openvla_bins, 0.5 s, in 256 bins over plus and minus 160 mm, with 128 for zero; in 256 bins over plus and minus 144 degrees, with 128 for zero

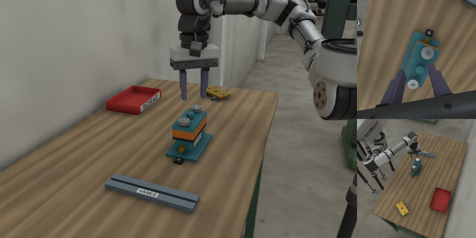R 39 -64 737, 2 90 43, -98 11 -19, 40. Base. Camera 1316, -2 -90 -43

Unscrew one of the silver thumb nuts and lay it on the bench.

131 120 163 129 154 140 94 128 128 128
